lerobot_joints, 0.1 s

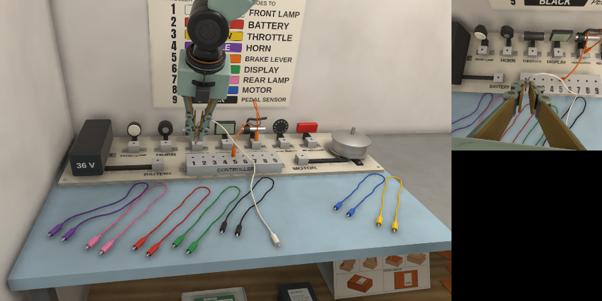R joints -51 52 87 -34 29 85, 708 697 1008, 38 3 -93, -8 -99 -7, 11. Torso joints 252. Base. Camera -120 771 1414, 86 -17 -49, -16 -99 6
{"j1.pos": -51.3, "j2.pos": 51.8, "j3.pos": 87.4, "j4.pos": -33.9, "j5.pos": 29.5, "j6.pos": 84.8, "grip.pos": 6, "t1.pos": 252.1, "forward.pos": 0.0, "left.pos": 0.0, "turn_left.pos": 0.0}

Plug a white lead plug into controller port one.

{"j1.pos": -53.1, "j2.pos": 54.0, "j3.pos": 89.0, "j4.pos": -57.7, "j5.pos": 28.7, "j6.pos": 104.5, "grip.pos": 0, "t1.pos": 252.1, "forward.pos": -0.2, "left.pos": 0.0, "turn_left.pos": 0.0}
